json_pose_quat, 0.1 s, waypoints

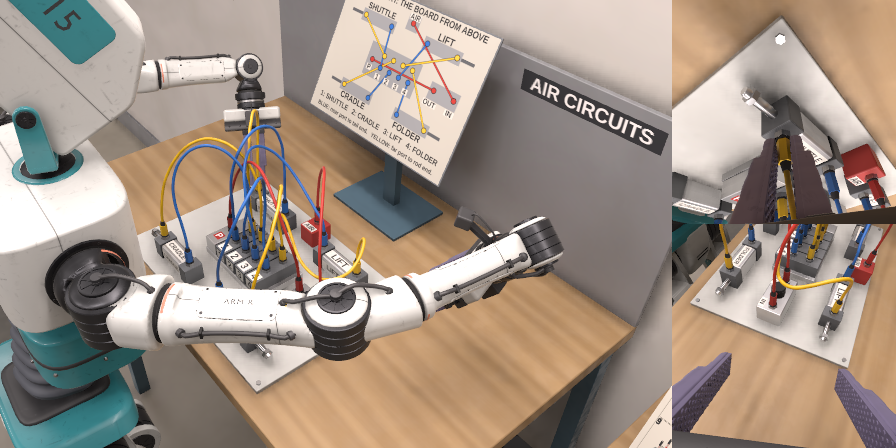R 518 -361 183, -20 61 -77, 95 32 0, 110. L 534 219 71, -26 -50 -82, 89 -46 0, 14. Base. Camera -70 -924 1000, 45 62 -64, 81 -59 0
{"right": {"position": [0.518, -0.361, 0.183], "rotation": [0.276, -0.548, -0.764, -0.200], "gripper": 0.110}, "left": {"position": [0.534, 0.219, 0.071], "rotation": [0.153, 0.816, 0.496, -0.254], "gripper": 0.014}, "base": [0.000, 0.000, 0.000]}

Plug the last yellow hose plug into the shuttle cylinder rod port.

{"right": {"position": [0.518, -0.361, 0.182], "rotation": [0.275, -0.553, -0.760, -0.201]}, "left": {"position": [0.535, 0.219, 0.072], "rotation": [0.155, 0.815, 0.498, -0.252], "gripper": 0.024}}
